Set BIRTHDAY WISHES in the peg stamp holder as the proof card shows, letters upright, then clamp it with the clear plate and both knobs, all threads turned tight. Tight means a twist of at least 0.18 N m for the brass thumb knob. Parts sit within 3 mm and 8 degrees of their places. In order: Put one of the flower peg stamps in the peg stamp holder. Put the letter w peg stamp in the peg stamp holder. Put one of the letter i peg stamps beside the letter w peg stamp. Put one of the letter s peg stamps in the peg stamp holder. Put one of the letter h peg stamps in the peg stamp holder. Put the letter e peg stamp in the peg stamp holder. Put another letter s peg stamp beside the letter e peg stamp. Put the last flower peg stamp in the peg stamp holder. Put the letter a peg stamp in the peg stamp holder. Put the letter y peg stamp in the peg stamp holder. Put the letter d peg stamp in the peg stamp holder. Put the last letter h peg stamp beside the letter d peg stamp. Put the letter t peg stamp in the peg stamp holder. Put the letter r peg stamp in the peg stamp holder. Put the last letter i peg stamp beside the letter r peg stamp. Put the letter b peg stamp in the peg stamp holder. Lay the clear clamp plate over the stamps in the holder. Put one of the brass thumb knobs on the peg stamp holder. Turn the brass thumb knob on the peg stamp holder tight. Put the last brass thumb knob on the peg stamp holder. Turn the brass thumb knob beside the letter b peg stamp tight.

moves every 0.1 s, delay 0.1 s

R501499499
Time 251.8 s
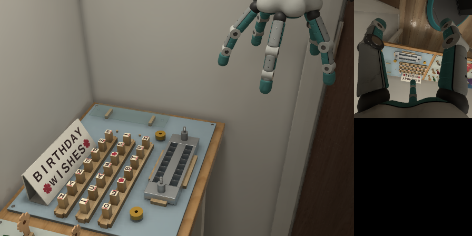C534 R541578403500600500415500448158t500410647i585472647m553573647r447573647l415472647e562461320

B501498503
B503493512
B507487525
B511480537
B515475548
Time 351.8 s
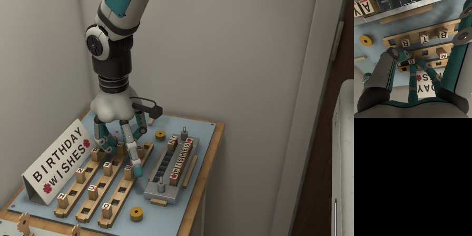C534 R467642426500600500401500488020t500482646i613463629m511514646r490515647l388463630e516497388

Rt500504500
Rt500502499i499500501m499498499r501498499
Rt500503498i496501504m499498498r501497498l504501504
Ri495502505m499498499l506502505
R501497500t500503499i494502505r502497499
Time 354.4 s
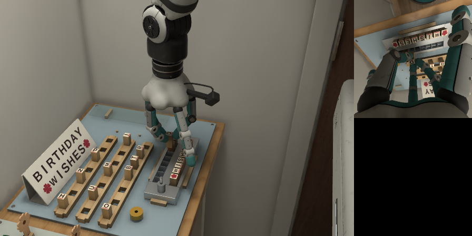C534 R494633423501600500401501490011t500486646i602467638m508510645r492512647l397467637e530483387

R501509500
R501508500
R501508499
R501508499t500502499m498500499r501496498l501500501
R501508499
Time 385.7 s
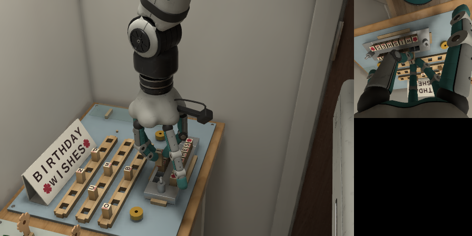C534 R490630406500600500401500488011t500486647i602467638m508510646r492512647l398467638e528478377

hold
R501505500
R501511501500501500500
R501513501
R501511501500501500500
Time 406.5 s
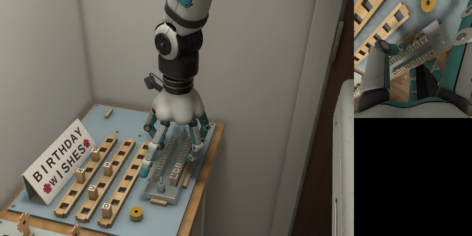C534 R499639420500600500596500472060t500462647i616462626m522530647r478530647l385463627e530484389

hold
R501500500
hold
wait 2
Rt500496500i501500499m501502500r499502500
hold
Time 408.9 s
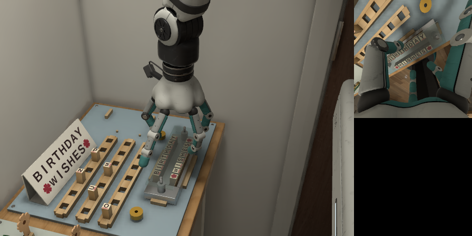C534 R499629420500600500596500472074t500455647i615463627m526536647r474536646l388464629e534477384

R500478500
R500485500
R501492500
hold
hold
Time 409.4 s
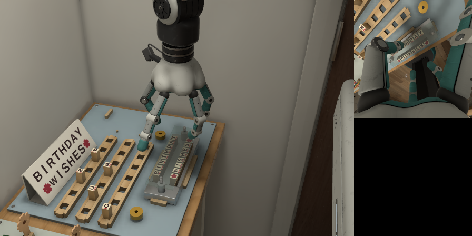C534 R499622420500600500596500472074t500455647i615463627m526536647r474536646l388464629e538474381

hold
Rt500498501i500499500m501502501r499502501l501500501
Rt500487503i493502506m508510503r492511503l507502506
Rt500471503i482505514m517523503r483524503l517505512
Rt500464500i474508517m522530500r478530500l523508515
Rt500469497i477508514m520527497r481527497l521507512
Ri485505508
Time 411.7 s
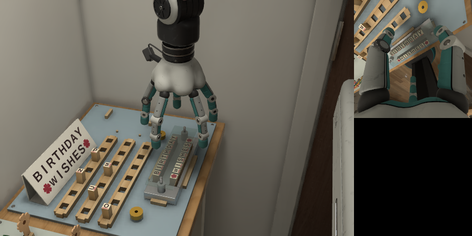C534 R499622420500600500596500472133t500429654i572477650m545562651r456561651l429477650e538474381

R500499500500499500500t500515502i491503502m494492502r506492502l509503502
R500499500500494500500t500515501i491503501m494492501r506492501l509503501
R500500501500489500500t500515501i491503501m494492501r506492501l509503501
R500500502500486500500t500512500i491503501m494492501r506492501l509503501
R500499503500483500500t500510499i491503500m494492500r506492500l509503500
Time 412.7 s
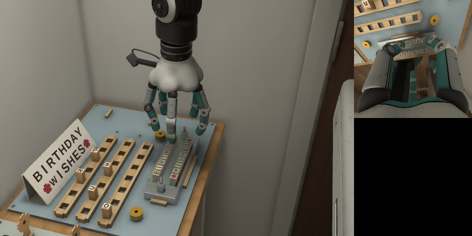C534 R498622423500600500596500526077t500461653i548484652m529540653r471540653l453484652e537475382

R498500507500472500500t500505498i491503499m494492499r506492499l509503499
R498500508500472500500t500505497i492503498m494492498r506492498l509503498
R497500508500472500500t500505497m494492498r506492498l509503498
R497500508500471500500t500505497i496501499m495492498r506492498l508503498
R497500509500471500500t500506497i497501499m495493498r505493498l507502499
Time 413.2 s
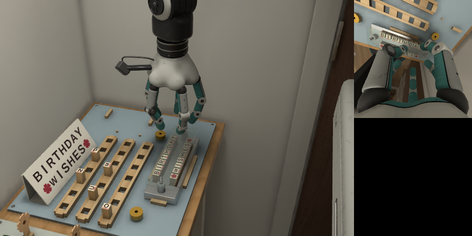C534 R496623427500600500570500571052t500469649i537488650m521529650r479529650l466489650e536477384

R497500510500472501500i497501499m496495498r505494498l506502499
R497500509500472501500r505494498l506502499
R497500509500472500500i498501498m498498498r504494498l506502498
R497500509501472500500r504495499l506502499
R497500510501472500500i498501499m499499499r503496499l506502499
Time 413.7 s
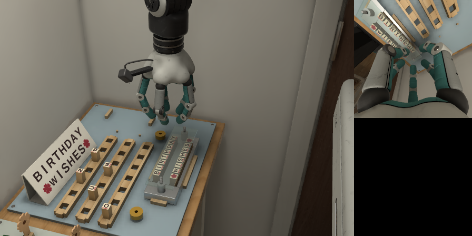C534 R494623432500600500525500597036t500474647i533489648m516522647r486519648l475492648e535479387

R496500510500472500500i498501499l505502499
R496500509500472500500
R497500509500472500500
R497500509500471500500
R497500509500471500500
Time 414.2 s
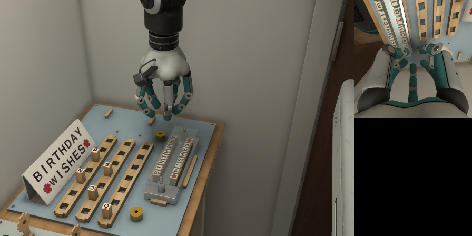C534 R492624438500600500473500596033t500474647i531490647m516522647r488517647l480494647e534482390

R497501508500472500500
R497500508500472501500
R498501508500472501500
R498501508500472500500
R498503507501472500500
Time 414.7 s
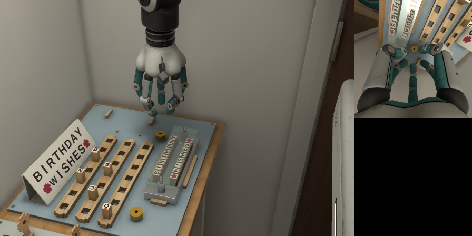C534 R490624442500600500428500569033t500474647i531490647m516522647r488516647l480494647e533484392

R498503506501472500500
R498505505500472500500
R499507504500473500500
R499509503500476500500
R499509502500480500500
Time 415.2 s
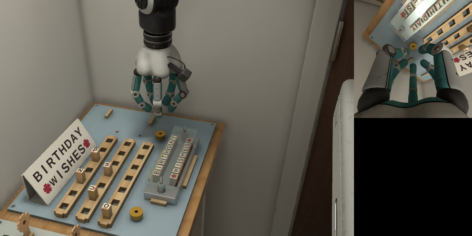C534 R489628446500600500403500525033t500474647i531490647m516522647r488516647l480494647e531488395

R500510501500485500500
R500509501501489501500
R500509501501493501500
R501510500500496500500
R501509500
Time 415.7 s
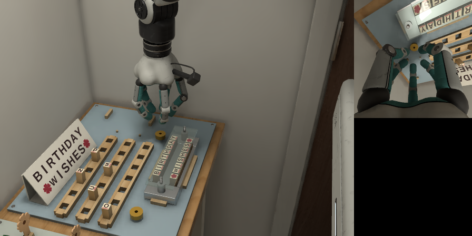C534 R488633446500600500400500503033t500474647i531490647m516522647r488516647l480494647e529492397

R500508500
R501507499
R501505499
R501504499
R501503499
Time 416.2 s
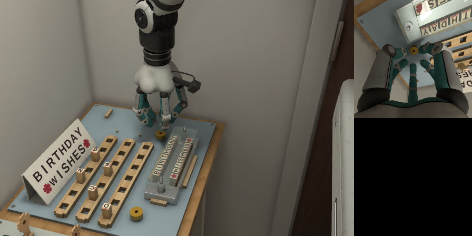C534 R488637447500600500400500502033t500474647i531490647m516522647r488516647l480494647e528494398

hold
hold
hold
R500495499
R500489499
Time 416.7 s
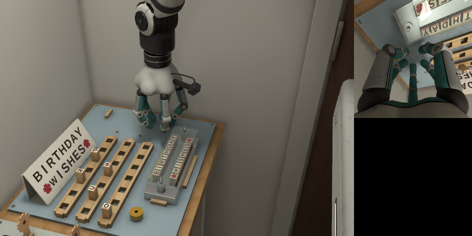C534 R488638446500600500400500502033t500474647i531490647m516522647r488516647l480494647e528494398

R500480498
R499473495500499500500
R496469488500497500500
R493467481500496500500
R492468476500495500500
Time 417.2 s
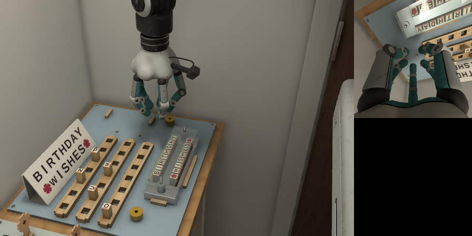C534 R486624442500600500400500499033t500474647i531490647m516522647r488516647l480494647e531485391

R492471475500495500500
R494478481499496500500
R496485489499497500500
R499492495
hold
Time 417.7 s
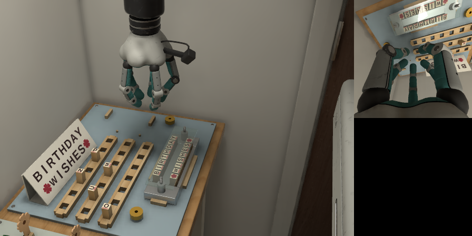C534 R483614434500600500400500492033t500474647i531490647m516522647r488516647l480494647e533478383

hold
hold
Rt500498500i496501500m501501500r495507500l493498500
Rt500494500i499500500m503504500r493509500l489496500
Rt500491500i503499500m505507500r491511500l487496500
Rt500489500i508497500m507509500r492511500l487496500
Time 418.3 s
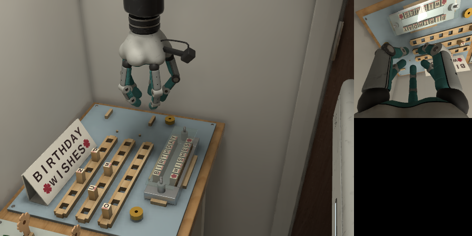C534 R483614434500600500400500492045t500469647i530490647m518525647r483524647l472491647e533478384

Rt500489500i510496500m507510500r492511500l488496500
Rt500489500i511496500m507510500r493510500l488496500
Rt500489500i512496500m507510500r493510500l488496500
Rt500489500i512496500m507509500r493510500l488496500
Rt500489500i512496500m507509500r493510500l488496500
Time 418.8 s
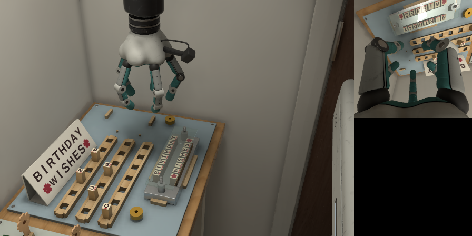C534 R483614434500600500400500492080t500452647i546485647m528539647r472539647l454485647e533478384

Rt500488500i512497500m507510500r493510500l489496500
Rt500493500i506498500m504506500r496505500l494498500
R501499502500502500500t500508500i493503500m496494500r504494500l507502500
R502500504500504500500t500512500i489504500m493490500r507490500l511504500
R505500509500507500500t500511500i489504500l511504500
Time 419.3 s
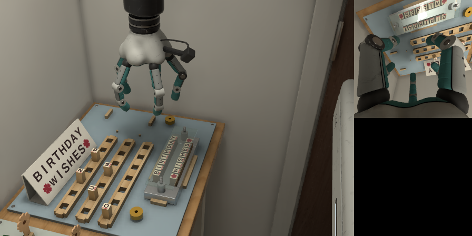C534 R483614434500600500400500495086t500449647i549484647m530541647r470541647l451484647e533478384

R507501513500510500500t500509500i490503500m494492500r506492500l510503500
R508501518500512500500t500509500i490503500m494492500r506492500l510503500
R509501521501512500500t500511500i489503500m493491500r507491500l511503500
R511501524501512500500t500511500i489503500m493490500r507490500l511504500
R512501525500512500500t500511499i489504499m493490499r507490499l511504499
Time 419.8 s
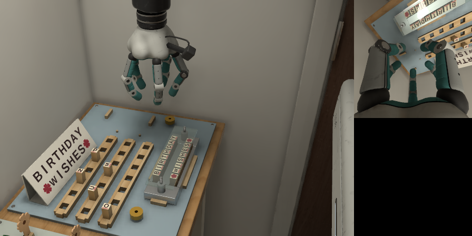C534 R488615444500600500401500516056t500464647i534489647m521529647r479529647l466489647e535481389

R512501525500513500500t500507499i494502499m496494499r504495499l506502499
R511501525500513500500t500506500i494502500m496495500r504495500l505502500
R510502523500512500500t500502499i497501499m498497499r502498499l502501499
R509503520500512500500t500505498i492502497m495494497r505494497l507502497
R508507516501511500500t500501500i498500500m499499500r501499500l502500500
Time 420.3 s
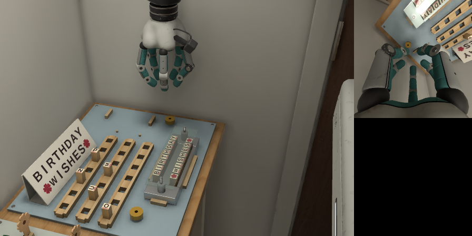C534 R493617457500600499407500538036t500473646i525492646m515521646r485521646l474492645e536485396

R506512512501510500500t500502500i497501500m499498500r501498500l502500500
R504518507500507500500t500503499i495502498m497495498r503496498l504501499
R501522503t500499501i501500501m501501501r499501501l498500501
R501524500t500499501l499500501
R501525499501500500500
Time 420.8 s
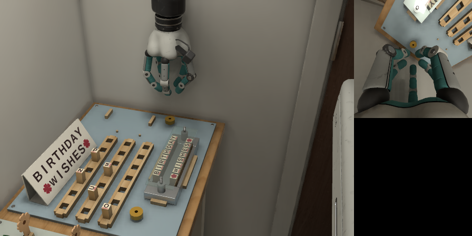C534 R494627461500600499412501547033t500475646i523493646m514519646r486520646l476492646e535492401

R501524499
R500522499
R500517499
R501512499
R501506499
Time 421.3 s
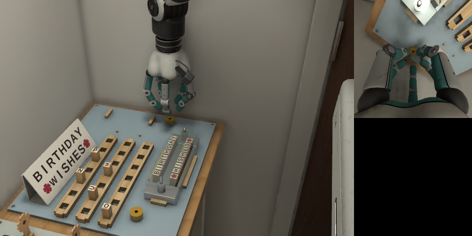C534 R494638461500600500412500547036t500474647i524492647m515521647r485521647l475492646e532499405

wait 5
R500499499
hold
hold
R501500499
R501503498
R501507498
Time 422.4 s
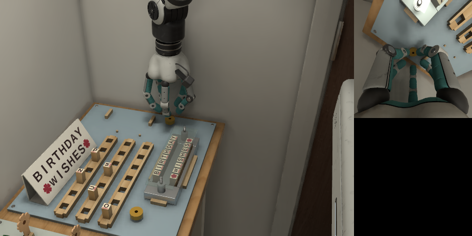C534 R494639461500600500412500547036t500474647i524492647m515521647r485521647l475492646e532499405

R501511498
R500512499
R500512499
R501512499
R501509499
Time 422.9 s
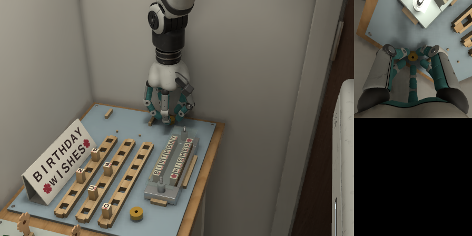C534 R494645461500600500412500547036t500474647i524492647m515521647r485521647l475492646e530504407

R501505499
hold
hold
hold
Rt500504500i496501500m498497500r502497500l503501500
Rt500505500i495502500m497496500r503496500l504501500
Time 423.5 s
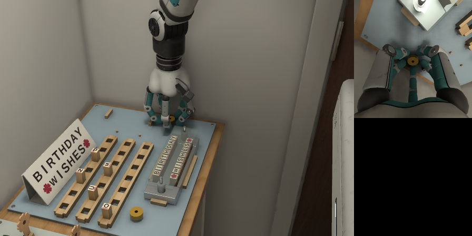C534 R494647461500600500412500547036t500474647i524492647m515521647r485521647l475492646e530505408

Rt500505500i494502500m497495500r503495500l504501500
Rt500505500i494502500m496495500r503495500l505501500
Rt500505500i494502500m496495500r503495500l504501500
Rt500505500i494502500m496495500r502497500l505502500
Rt500500499i499500499m499499499r500500499l505502500
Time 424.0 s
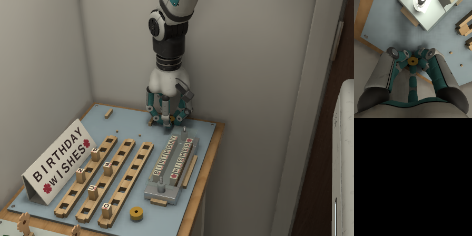C534 R494647461500600500412500547023t500481647i518494648m511515648r488516648l481494647e530505408

Rt500503498i495502497m497496497r504495497l503501498
Rt500506496i490503494m494492494r507491494l507502495
Rt500507497i489504495m494491495r507491495l507502495
R500496499t500506498i491503496m495493496r505493496l506502497
R500490499t500505498
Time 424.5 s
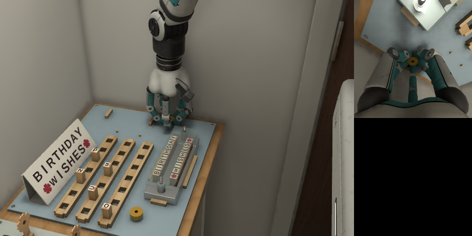C534 R494647461500600500412500547021t500482646i516494647m510514647r488515647l482494646e530505408

R501482499i492504496
R501475499
R501470499500498500500
R501469498500495500500
R502474496500484500500
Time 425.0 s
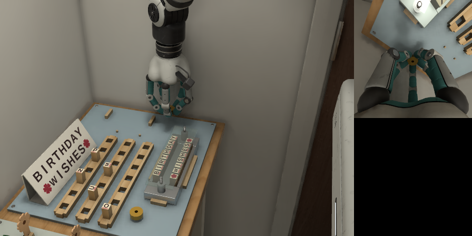C534 R494636460500600500411500546021t500482647i517494647m510514647r488515647l482494646e533496403

R503482493500468500500
R505490488499457500500
R506495485500451500500t500506497i491504495m495492496r507493496l508502496
R507498482500449500500t500507496i490504494m495491495r508492495
R508499481500449500500i489504494r508491495l509503495
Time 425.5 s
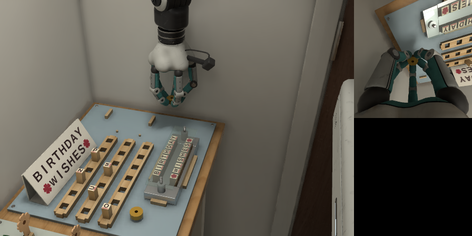C534 R496629455500600500402500479021t500482647i516494647m510514647r488516647l482494646e535489399

R508499480500450500500m494491495
R508499479500450500500t500507497
R509499479500449500500
R508500480500449500500
R507501482500449500500
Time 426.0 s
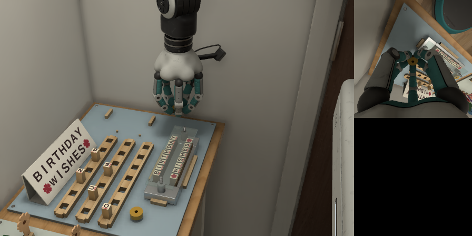C534 R501630445500600500459500409020t500483646i516494647m510514647r488516647l482494646e536485395

R506502484500449500500
R505502488500455500500
R504502492500465500500
R503501495500478500500i490505495l509502496
R502500497500490500500
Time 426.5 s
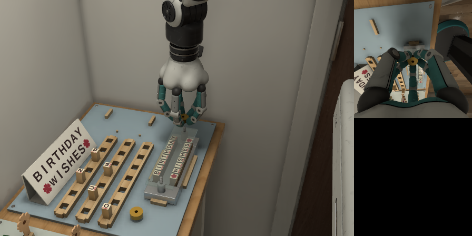C534 R503631438500600500535500406020t500483647i516494647m510514647r488516647l482494646e536483393

Rt500506497i491505495m495492495r507492495l507502496
Rt500505498i493504496m496493496r506493496l506502497
hold
R501500500
R502502500i492504496
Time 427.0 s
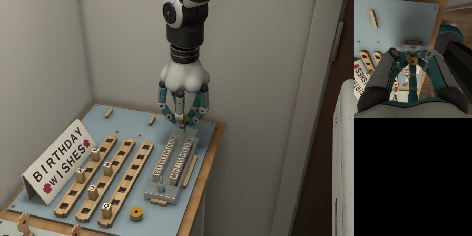C534 R503631438500600500540500408021t500482647i517494647m510514647r488516647l482494646e536483393

R502504500
R501504500
R501504500
R501504499
R501504499
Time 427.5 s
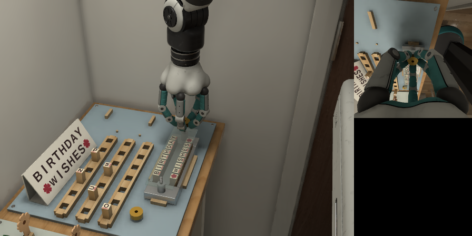C534 R503634438500600500540500408021t500482647i517494647m510514647r488516647l482494646e535485395

R500504499
R501503500
R501502500
R501500499500511500500
R501500499500532500500t500506497i491505495m495492495r506492495l507501497
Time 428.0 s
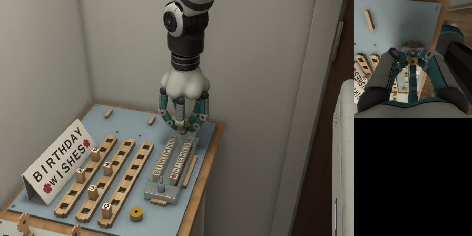C534 R503636438500600500538500408021t500482647i517494647m510514647r488516647l482494646e535486395

R501500500500547500500r506491495
R501500500500552500500t500507496i490506494m494491495r507491494l508501496
R500500500500553500500r507490494l509502495
R500499500500553500500l509502496
R500499500501553500500l508501496
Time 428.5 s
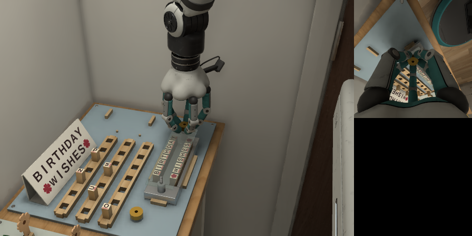C534 R503636438500600500454500411020t500483646i517494647m511514647r489516647l483494646e535486396

R500499500501553500500m493491494
R500499500500553500500
R501499500500553500500
R501499500500553500500
R501499500500553500500
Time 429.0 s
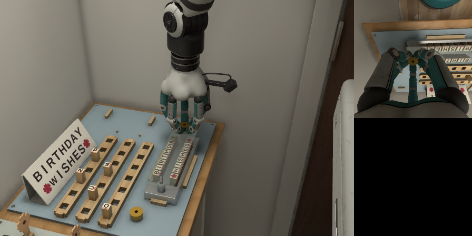C534 R503636438500600500401500488020t500483646i517494647m511514647r489515647l483494646e535486395

R501499501500553500500
R501499501501553500500
R501499500501553500500
R501499500500553501500
R501499501500553501500
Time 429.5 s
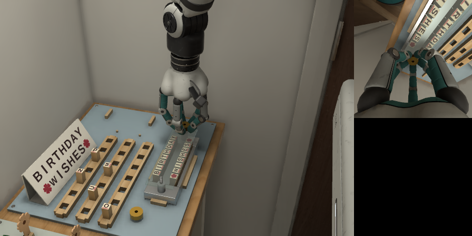C534 R503636438500600500435500576020t500483646i517494647m511514647r489515647l482494646e535486395

R501499501500553500500
R501499500500552500500
R501499500500552500500
R501499500500553500500
R501499500500553500500
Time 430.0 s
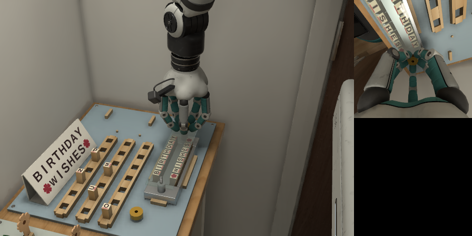C534 R503636438500600500526500597020t500482646i517494647m511514647r489515647l482494646e535486395

R502499500500553500500
R502499500500553500500
R501499500500553500500
R501499500500553500500
R501499499500553500500
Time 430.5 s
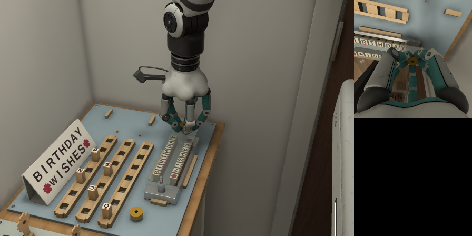C534 R503636438500600500595500532020t500482646i517494647m510514647r488515647l482494646e535486396

R501499499500552500500
R501499499500552500500
R501499499500553500500m494492495r508492494
R501499499500540500500
R501499500500518500500
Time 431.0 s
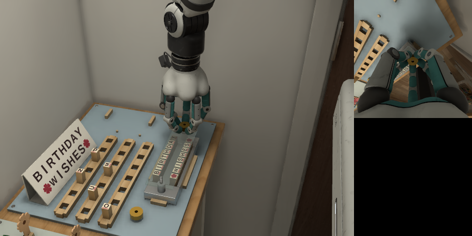C534 R503636438500600500581500442020t500482646i517494647m510514647r489515647l482494646e535486396

Rt500506497i491506495m495493496r507492495l507502497
Rt500505498i492505496m495494497r506493496l505501498
Ri493505496m496494497
R501499499500500500500t500502499i496502498m498497498r503497498l503500499
Rt500500499i499500500m500500499r500500499l501500500
Rt500499500i501500500r500501500l500500499
Rm500501500l499500500
Rt500499500i501500500m500501500r500501500
Rt500498500i502500500m501501500r499501500l498499500
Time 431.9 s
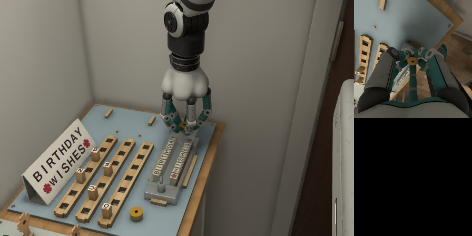C534 R503636438500600500576500435025t500480647i519493648m511516647r487517647l480493647e535486396

Rt500495500i505499500m503503500r497504500l496498500
Rt500496500r498503500
Rm502503500r499502500l498499500
Ri502499499
R500500500500487500500i501500499l500501500
R500500500500466500500
